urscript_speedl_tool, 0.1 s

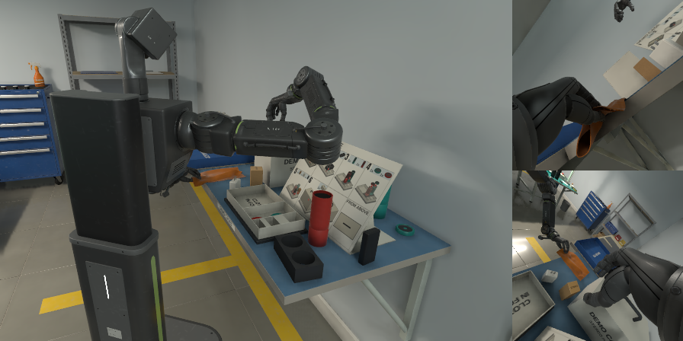R 76 235 1127, -14 98 15, -66 -20 72, 40, tips 12 13 104, 18 66 105, 3 66 106, -10 66 103, -24 68 92. L -244 548 1311, 83 43 36, -39 90 -17, 0, tips 9 -32 105, 14 -43 106, 3 -45 106, -11 -39 103, -24 -40 92. Base. Camera 1357, 1 36 93, 100 -3 0

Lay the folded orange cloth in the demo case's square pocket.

speedl(in_tool([0.000, 0.000, 0.000, 0.00, 0.00, 0.00]), a=5) # right
rq_move(127) # right
set_thumb([0.000, 0.000, 0.000]) # right
set_index([0.000, 0.000, 0.000]) # right
set_middle([0.000, 0.000, 0.000]) # right
set_ring([0.000, 0.000, 0.000]) # right
set_little([0.000, 0.000, 0.000]) # right
speedl(in_tool([-0.003, -0.126, 0.001, -0.22, -0.01, 0.03]), a=5) # left
rq_move(255) # left
set_thumb([0.000, 0.000, 0.000]) # left
set_index([0.000, 0.000, 0.000]) # left
set_middle([0.000, 0.000, 0.000]) # left
set_ring([0.000, 0.000, 0.000]) # left
set_little([0.000, 0.000, 0.000]) # left
set_base([0.000, 0.000, 0.00])
